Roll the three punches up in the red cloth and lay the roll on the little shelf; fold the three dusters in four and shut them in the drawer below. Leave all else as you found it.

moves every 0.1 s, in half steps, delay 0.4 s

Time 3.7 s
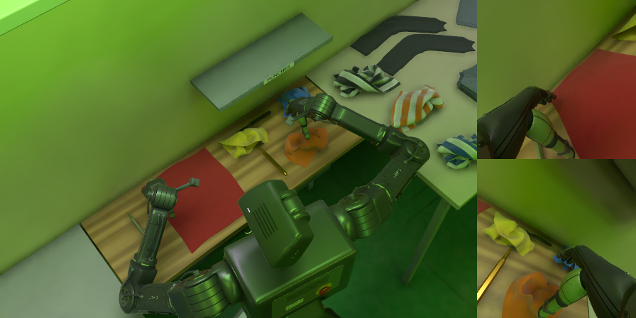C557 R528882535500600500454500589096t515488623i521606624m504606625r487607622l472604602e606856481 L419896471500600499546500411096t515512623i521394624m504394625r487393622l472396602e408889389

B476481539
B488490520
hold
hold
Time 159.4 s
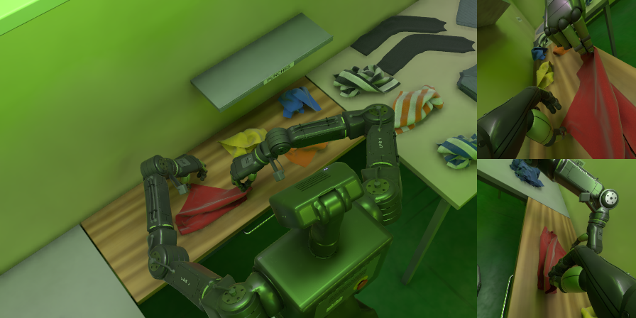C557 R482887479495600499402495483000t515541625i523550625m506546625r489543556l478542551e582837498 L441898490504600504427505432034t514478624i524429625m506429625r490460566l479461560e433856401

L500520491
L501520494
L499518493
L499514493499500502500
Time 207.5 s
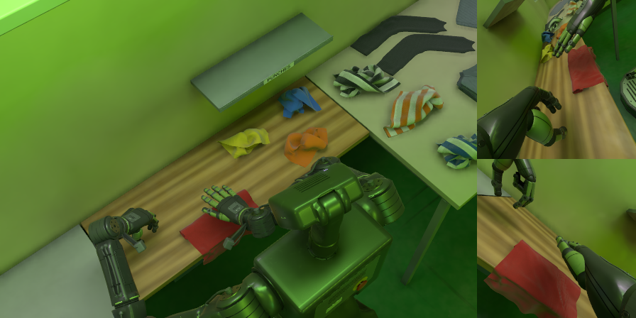C557 R467896453482596523437471572028t555604575i526640601m505653602r482644598l460623585e548871475 L409887438500600500447500415035t515478625i524428625m506428625r490459566l479461559e419863354

R490542494516504516500
R493530496512504511500
R497518498508502507500
hold
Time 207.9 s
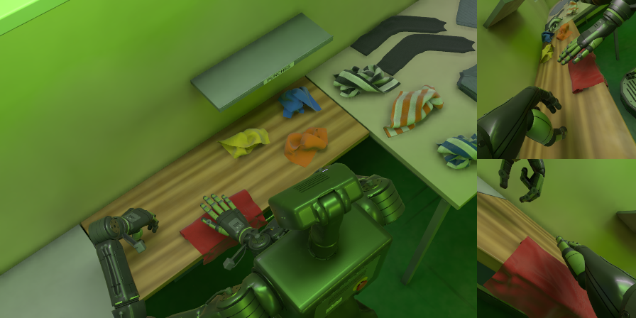C557 R463908453470587538445451568028t555604575i526640601m505653602r482644598l460623585e548876469 L409887438500600500447500415035t515478625i524428625m506428625r490459566l479461559e419863354

hold
hold
hold
R503504499
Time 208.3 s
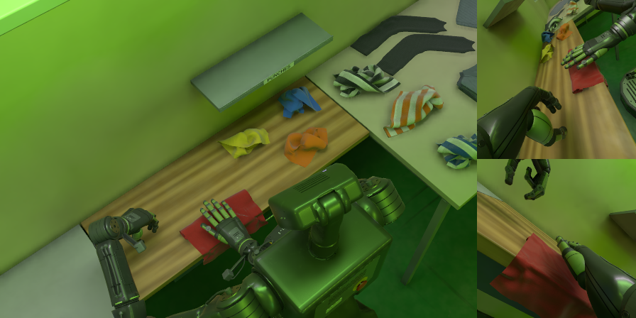C557 R462913452466583544449444565028t555604575i526640601m505653602r482644598l460623585e547878466 L409887438500600500447500415035t515478625i524428625m506428625r490459566l479461559e419863354

R503512499
R503514499
R502512501
R502512501
R503512499
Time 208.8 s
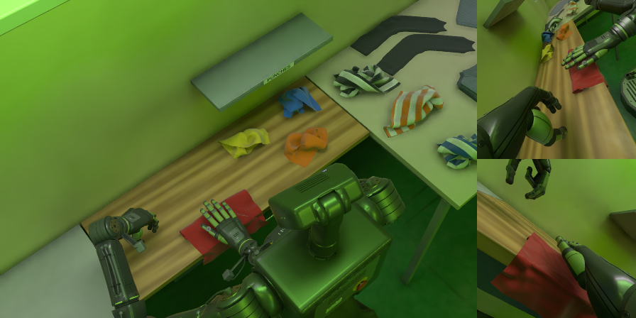C557 R462914452466583544449444566028t555604575i526640601m505653602r482644598l460623585e547879466 L409887438500600500447500415035t515478625i524428625m506428625r490459566l479461559e419863354

hold
hold
hold
hold
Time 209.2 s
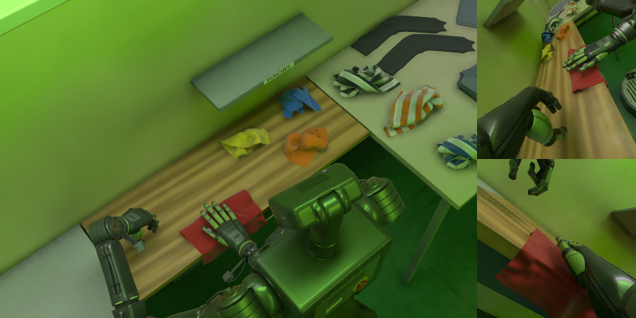C557 R462917452466583544449444565028t555604575i526640601m505653602r482644598l460623585e548880465 L409887438500600500447500415035t515478625i524428625m506428625r490459566l479461559e419863354

R503504499
R503508499
hold
R502500501
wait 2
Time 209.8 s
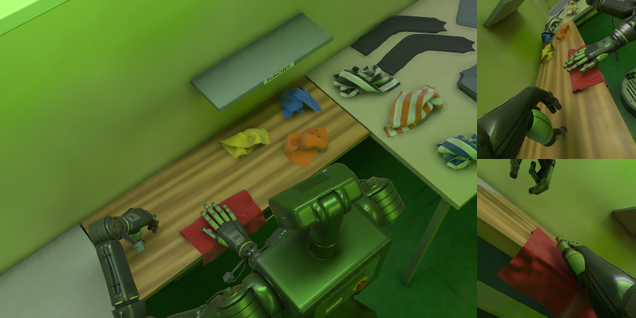C557 R462919452466583544449444566028t555604575i526641601m505653602r482644598l460623585e548880464 L409887438500600500447500415035t515478625i524428625m506428625r490459566l479461559e419863354

R500498504
R495498509
R493498512
R490498513
R489498515
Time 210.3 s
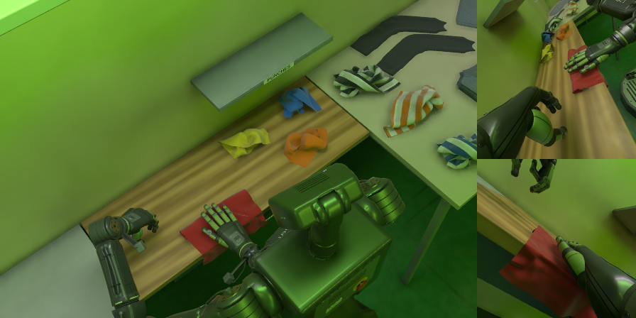C557 R462919452466583544449444566028t555604575i526641601m505653602r482644598l460623585e548880464 L409887438500600500447500415035t515478625i524428625m506428625r490459566l479461559e419863354

R488498516e491490508
R490498517
R488498516
R491498516
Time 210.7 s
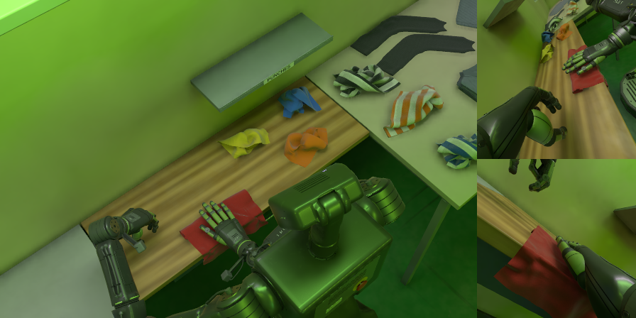C557 R459919455466583544449444566028t555604575i526641601m505653602r482644598l460623585e547879465 L409887438500600500447500415035t515478625i524428625m506428625r490459566l479461559e419863354

R489496515
R491498516
R489498515
R489498515
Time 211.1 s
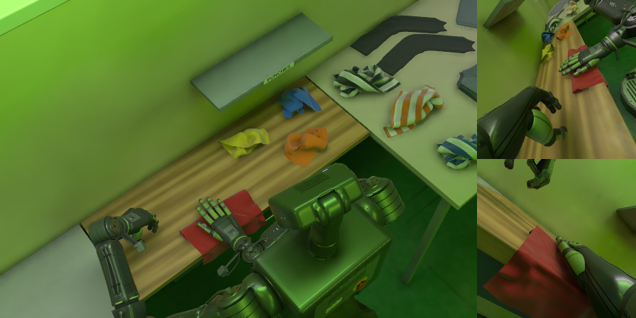C557 R457919459466583544449444566028t555604575i526641601m505653602r482644598l460623585e546878467 L409887438500600500447500415035t515478625i524428625m506428625r490459566l479461559e419863354

R491496511
R495498509
R496498507
hold
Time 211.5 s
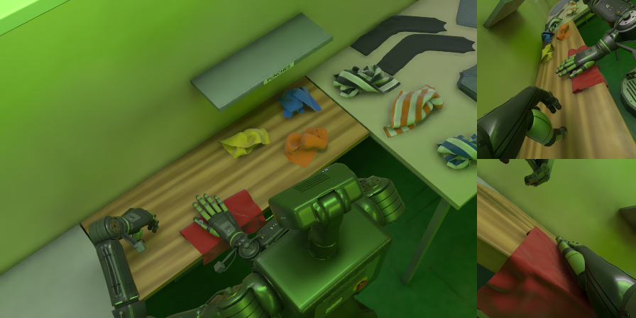C557 R454919462466583544449444566028t555604575i526641601m505653602r482644598l460623585e545877467 L409887438500600500447500415035t515478625i524428625m506428625r490459566l479461559e419863354

hold
hold
hold
R517498482e503502499
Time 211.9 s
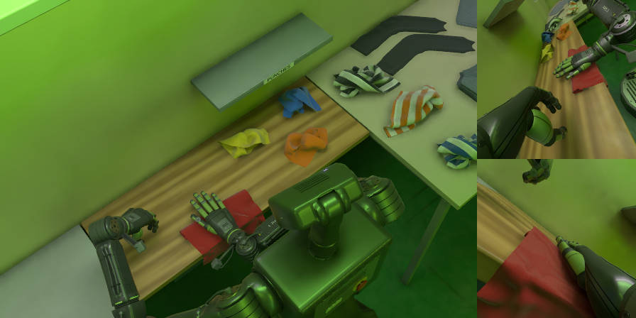C557 R452919464466583544449444566028t555604575i526641600m505653602r482644598l460623585e544876467 L409887438500600500447500415035t515478625i524428625m506428625r490459566l479461559e419863354

R531498465e507508495
R536498456e510512490
R534500460e510512487
R521500475
R509500492
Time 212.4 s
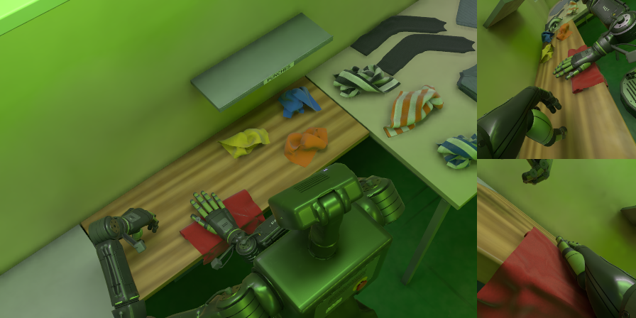C557 R454919462466583544449444566029t555604575i526641600m505653602r482644598l460623585e545877467 L409887438500600500447500415035t515478625i524428625m506428625r490459566l479461559e419863354

hold
hold
R503500499
R503504499
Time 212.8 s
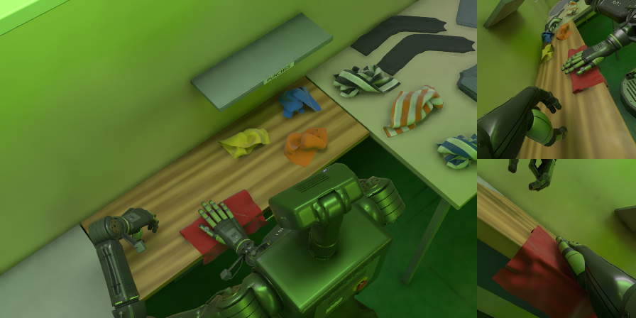C557 R460919455466583544449444565029t555604575i526641600m505653602r482644598l460623585e547879465 L409887438500600500447500415035t515478625i524428625m506428625r490459566l479461559e419863354

R503508499
R500508500
hold
hold
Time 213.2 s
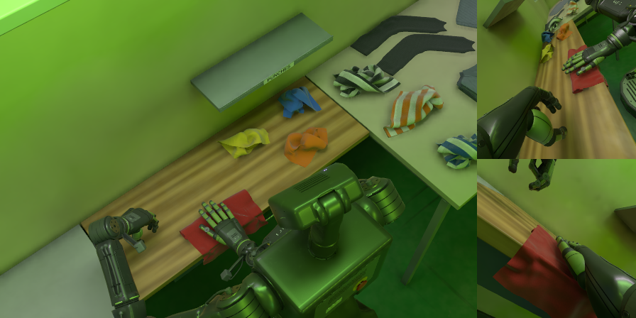C557 R460920455466583544449444566029t555604575i526641600m505653602r482644598l460623585e547879465 L409887438500600500447500415035t515478625i524428625m506428625r490459566l479461559e419863354

R503498499i500503496
hold
Ri501502497
R503502499
R503504499
Ri500503496
Ri500501498
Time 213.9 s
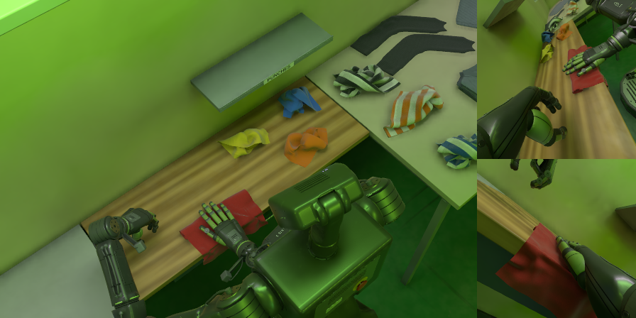C557 R460921455466583544449444566029t555604575i526641600m505653602r482644598l460623585e547879465 L409887438500600500447500415035t515478625i524428625m506428625r490459566l479461559e419863354

Ri500501497
Ri501502497
R502500501i501502496
R500500504i501503494
R495500509i501502495
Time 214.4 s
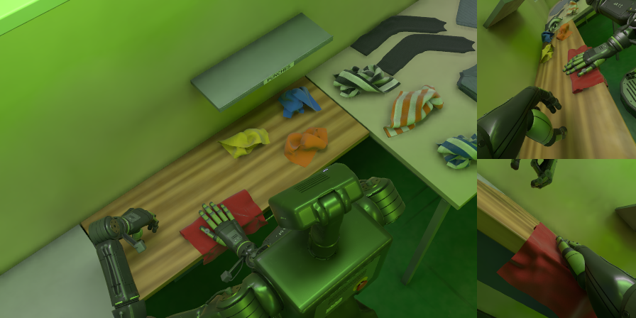C557 R460922455466583544449444565029t555604575i526642599m505653602r482644598l460623585e547880464 L409887438500600500447500415035t515478625i524428625m506428625r490459566l479461559e419863354

R492500514i501503494
R489498515i500501497
R489498515i500499501
R488498516t499501500i499498504
R490498517i499498504
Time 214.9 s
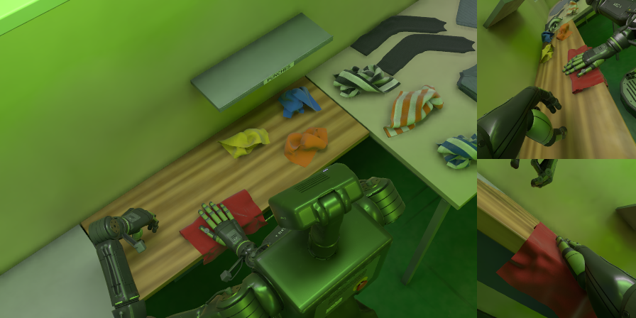C557 R459922456466583544449444566030t556604575i527644596m505653602r482644598l460623585e547879465 L409887438500600500447500415035t515478625i524428625m506428625r490459566l479461559e419863354

R490498517t499501500i500499502
R490498517
R488498516t501500500e489492508
R489498515t497501500e489492508
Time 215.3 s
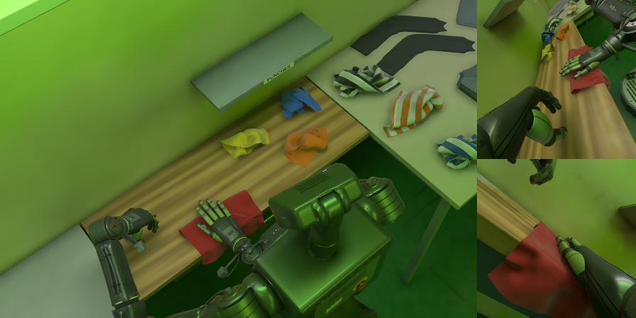C557 R456922459466583544449444565030t556604574i527644596m505653602r482644598l460623585e546878465 L409887438500600500447500415035t515478625i524428625m506428625r490459566l479461559e419863354

R489498515e491494504
R491500516t500500501
R492500514t501499501
R494500510
